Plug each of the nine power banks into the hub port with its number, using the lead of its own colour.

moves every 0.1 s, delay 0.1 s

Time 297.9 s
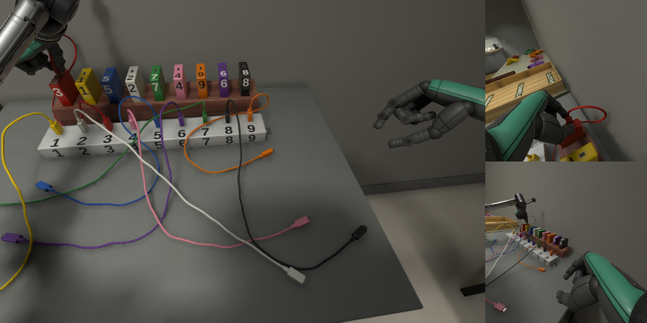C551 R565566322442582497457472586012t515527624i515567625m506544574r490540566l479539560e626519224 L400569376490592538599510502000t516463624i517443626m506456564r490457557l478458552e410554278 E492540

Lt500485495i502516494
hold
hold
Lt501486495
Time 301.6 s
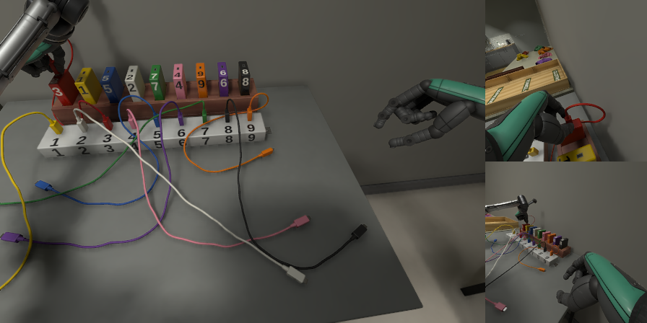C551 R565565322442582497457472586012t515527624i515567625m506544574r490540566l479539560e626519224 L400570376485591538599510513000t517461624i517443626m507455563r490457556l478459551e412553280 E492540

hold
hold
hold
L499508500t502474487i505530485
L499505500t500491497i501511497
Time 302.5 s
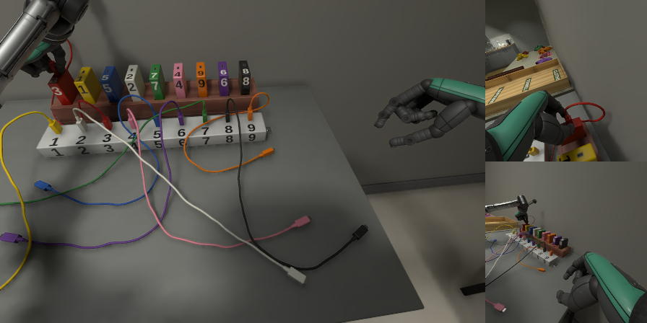C551 R565565321442582497457472586012t515527624i515567625m506544574r490540566l479539560e626518223 L400570375486592537599510513001t517463624i516441627m507455563r490457556l478459551e412553280 E492540

L504467491t499505500i499495499m500500502r500501501l500501501
R500500499 L506456487500501500500t499509500i499491498m500499504r500500503
L507454482500504500500i499493499m500501505r500501504l501502505
L506459479501509500500t499505500i499497500m499502507r500502507l501501504e481492490
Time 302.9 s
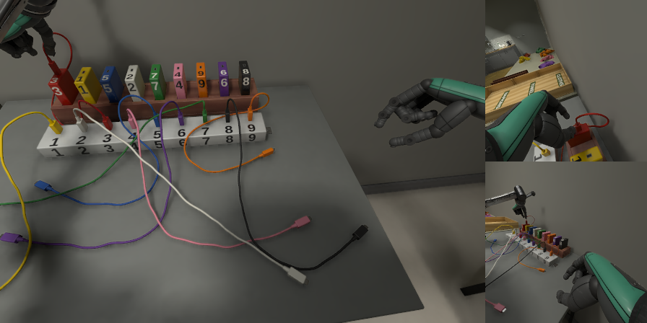C551 R565565321442582497457472586012t515527624i515567625m506544574r490540566l479539560e626518223 L403554369486592537599510511012t516471624i515433625m507455567r490458559l478460553e410549280 E492540

L504472477502514500500l501502504
L502484477502517500500m500501505r500501504l500500504
L502495479502519500500m500500502r500500502l500500504
L502498481503519500500m500500502r500500502
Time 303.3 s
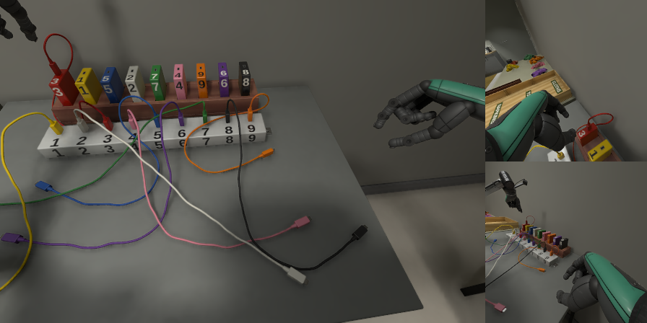C551 R565565321442582497457472586012t515527624i515567625m506544574r490540566l479539560e626519224 L404546362494591542599510492013t515473624i515433626m506457572r490460564l478461558e402550274 E492540

L502500482503519500500i500501500
L502501482502519500500
L502502482502519500500m500499501
L501503482502519499500
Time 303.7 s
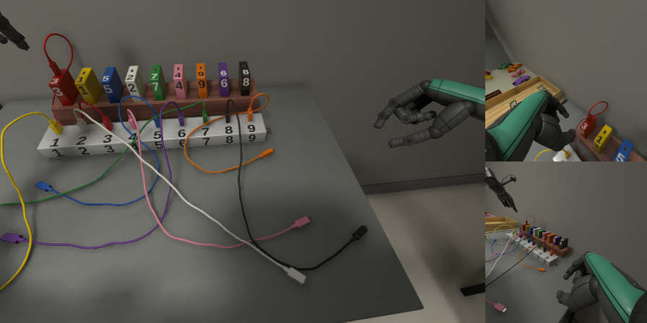C551 R565565321442582497457472586012t515527624i515567625m506544574r490540566l479539560e626519224 L405546354506589545593511466013t515473624i515433626m506457573r490460566l478461560e392555263 E492540

L501503482503520499500e478502464
L501503482503520500500
L502503481502519500500
L502502481502519500500
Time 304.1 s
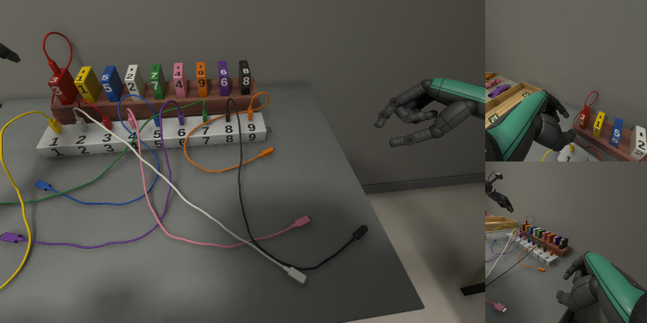C551 R565565321442582497457472586012t515527624i515567625m506544574r490540566l479539560e626518223 L406547345520587545579513439013t515473624i515433626m506456574r490460566l478461560e381556244 E492540

L503503481503519500500
L503504481503520500500
L503504481502520500500
L504504481502520500500
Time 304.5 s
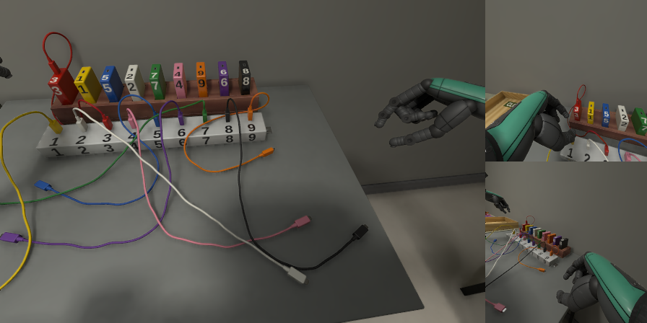C551 R565565321442582497457472586012t515527624i515567625m506544574r490540566l479539560e626518223 L407549338531585542562516423013t515473624i515433626m506456574r490460566l478461560e376554232 E492540

L505505480502520500500
L504506479502519499500e505516475
L503506478502519499500e509523480
L503507477502519500500
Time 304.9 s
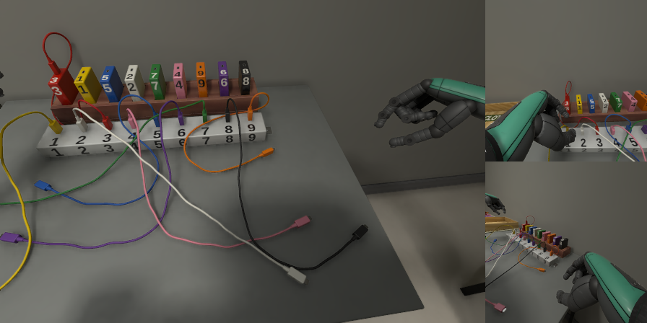C551 R565565321442582497457472586012t515527624i515567625m506544574r490540566l479539560e626519223 L409551329542584535539519410013t515473624i515433626m506456574r490460566l478461560e376555219 E492540

L503508475502519500500
L503508475502520500500
L504508474502520500500
L504508474502520500500
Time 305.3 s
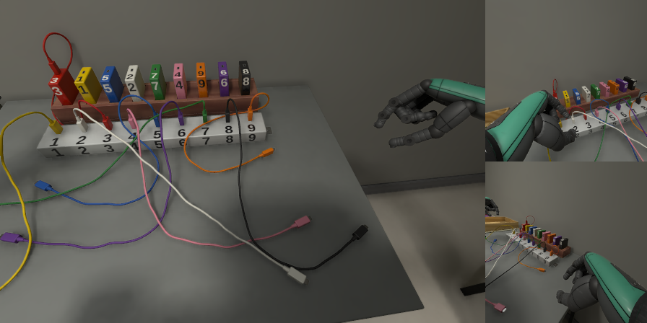C551 R565565321442582497457472586012t515527624i515567625m506544574r490540566l479539560e626519224 L410554317551582525510523403013t515473624i515433626m506456574r490460566l478461560e382568212 E492540

L504508474502519500500
L504508475502519500500
L504507478502517500500
L503505483501514500500
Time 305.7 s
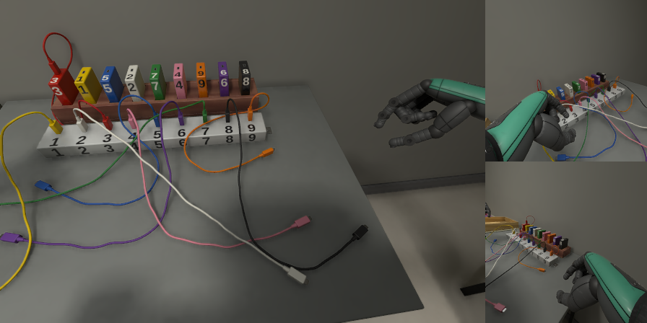C551 R565565321442582497457472586012t515527624i515567625m506544574r490540566l479539560e626519224 L412557308555582516487527405013t515473624i515433626m506456574r490460566l478461560e386573210 E492540

L501503490500508500500
L500501497500503500500
hold
hold
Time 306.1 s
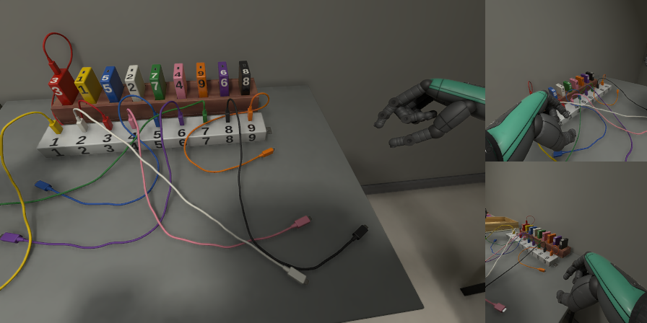C551 R565565321442582497457472586012t515527624i515567625m506544574r490540566l479539560e626518224 L412558304557582511478528407013t515473624i515433626m506456574r490460566l478461560e387575209 E492540

hold
R500496500e500497499 L500496499e500496499
R500491499e501493499 L500491499e501492500
R500484499501500500500e502488498 L500484499501500500500e502487500
R500480499e502484499 L500480499e502482500
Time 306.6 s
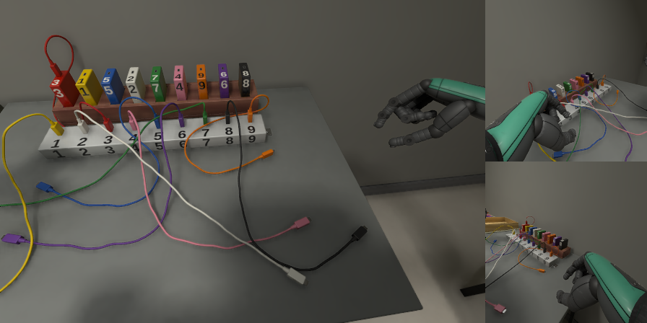C550 R565565322442582497457472586012t515527624i515567625m506544574r490540566l479539560e626519224 L412558304557582511478528406013t515473624i515433626m506456574r490460566l478461560e387575210 E492540

R501476499e502481499 L500476499e501478500
R500472499e502479499 L500472499e500475502
R500473500e502479500 L500473500e500475501
R500477500e502479500 L500477500e501476499
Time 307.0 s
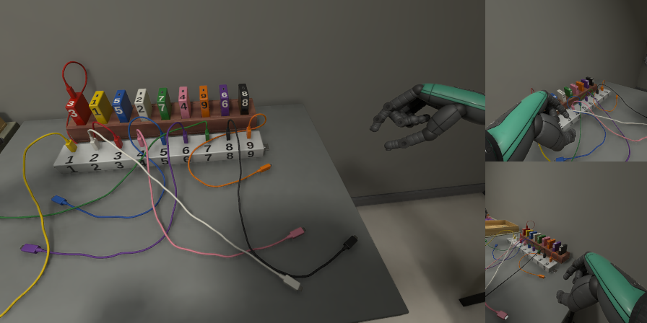C548 R564565326442582498457471586012t515527624i515567625m506544574r490540566l479539560e627522228 L412558308557581512478529407013t515473624i515433626m506456574r490460566l478461560e387576215 E492540

R500480500e502480501 L499480500e501477498
R500479500e501480500 L500479500e501478499
R500480500e501481500 L500480500e501479499
R500481500e501481500 L500481500e501479499
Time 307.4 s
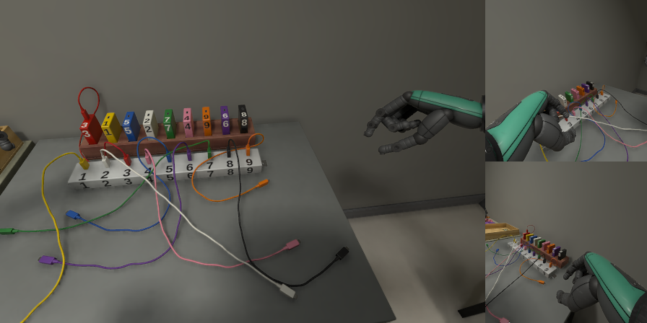C545 R564567331442582498457472586012t515527624i515567625m506544574r490540566l479539560e627523233 L411559313557582512478529407013t515473624i515433626m506456574r490460566l478461560e387576219 E492540

R500480500e501481500 L499480500e501479499
R500479500e501480500 L499479500e501478499
R500479500e501480501 L500479500e501478499
R500480500e501480501 L500480500e502478499
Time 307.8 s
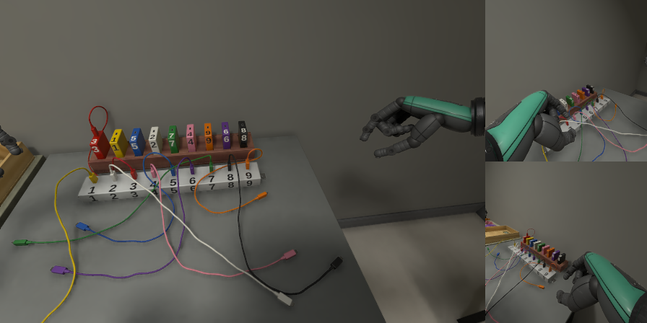C544 R563568334442582498457472586012t515527624i515567625m506544574r490540566l479539560e627526236 L410561316557582512478529407013t515473624i515433626m506456574r490460566l478461560e386578222 E492540

R500479500e501479501 L500479500e501477499
R500478500e501478501 L500478500e501477499
R500479500e500478501 L500479500e501477500
R500479501e500478501 L500479500e501478500
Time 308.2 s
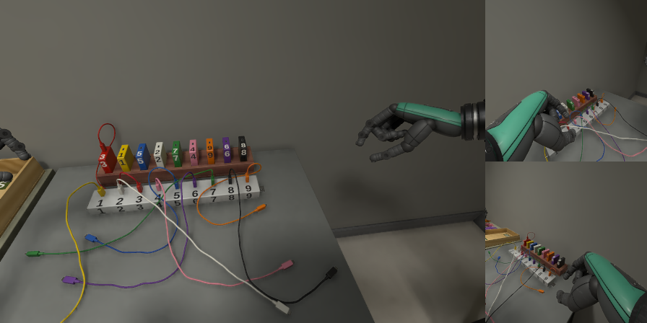C542 R563569338442582498457472585012t515527624i515567625m506544574r490540566l479539560e627526240 L410562320557582512478529407013t515473624i515433626m506456574r490460566l478461560e387578225 E492540

R500480501e500479501 L500480500e501478499
R500479500e500479501 L500479501e501478500
R500480500e500478501 L500480501499500500500e501478500
R500483500e500479502 L500483500e502480499
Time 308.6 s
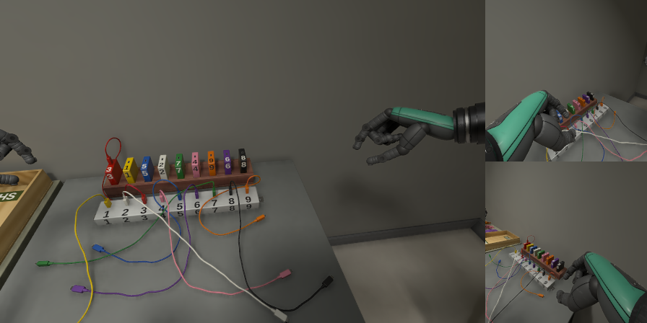C541 R563570340442582498457472586012t515527624i515567625m506544574r490540566l479539560e627528242 L410563322557582512478528407013t515473624i515433626m506456574r490460566l478461560e387579227 E492540

R500489500e500482502 L499489500e503484497
R500494500e500490501 L500495500
R500499500499500500500e500497501 L500499500
hold
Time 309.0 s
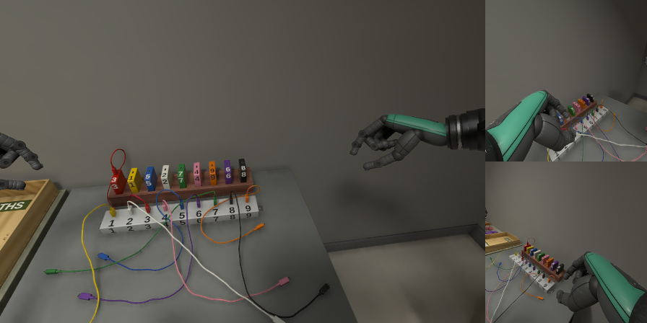C540 R562573342442582498457471586012t515527624i515567625m506544574r490540566l479539560e627529244 L409566323557582511478528407013t515473624i515433626m506456574r490460566l478461560e387581228 E492540

hold
R500498500
Ri500499500
R499503498501500498500t500503499i501496499
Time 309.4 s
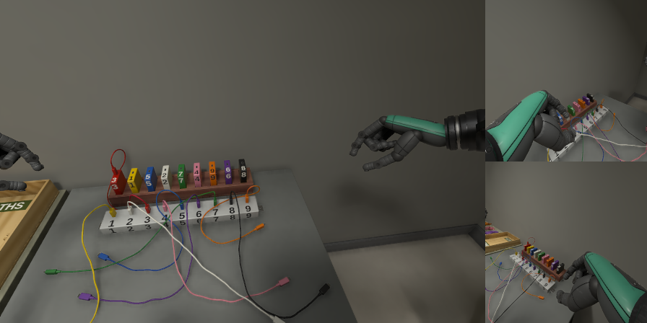C540 R562573341442582497457472586012t515527624i515567625m506544574r490540566l479539560e627529244 L410566323557582511478528406013t515473624i515433626m506456574r490460566l478461560e387581227 E492540

R497510496503500494500t501514496i502486496m500500498r500501498l500500498
R495520493505500489500t500504499i500496499m500499500r500500499l500500499
R494527492506501485500t501512497i502489497m500500498r500500498l500500498
R493531491507501483500t499494502i499506502m500500501r500500501l500500501
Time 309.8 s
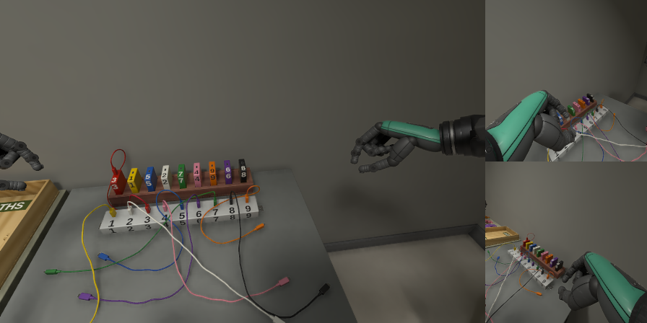C540 R561578340449586500454473585000t516536622i516557623m506543573r490540565l479539559e626528243 L410566323557582511478528406013t515473624i515433626m506456574r490460566l478461560e387581227 E492540

R492532490508501483500t500503499i500497499m500501500r499500500l501500500
R492531489507501484500t499492502i498508502m500500502r500500501l500500501
R493528489507500485500m500500501
R494526490506500486500l500500501
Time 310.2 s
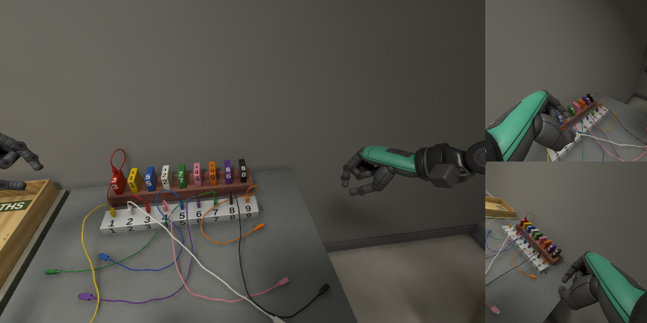C540 R559592337471595509450476583000t515536622i516558624m506544574r490540565l479539559e626526243 L410566323557582511478528406013t515473624i515433626m506456574r490460566l478461560e387581228 E492540

R494526490506500487500
R494526489506500487500
R494528488507500485500
R494530488507501484500
